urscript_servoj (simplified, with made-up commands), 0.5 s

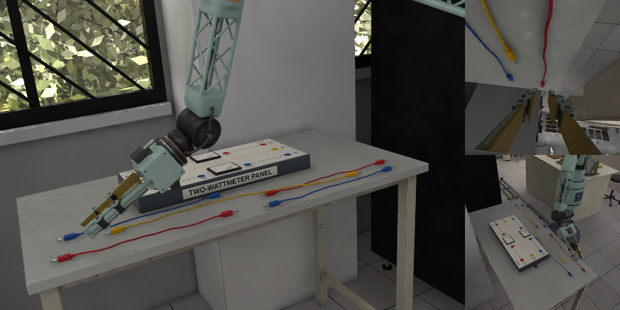R joints 53 61 100 117 47 20, 787 -636 72, 84 -4 -54, 5 100 1, 30. Torso joints 221. Camera 895 408 521, -40 -87 -30, -89 44 -9
servoj([0.9224, 1.0639, 1.7514, 2.0499, 0.8197, 0.3530])
rq_move(211)
set_torso([0.221])

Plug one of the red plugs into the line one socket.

servoj([0.8710, 1.1514, 1.6226, 2.0750, 0.7954, 0.3817])
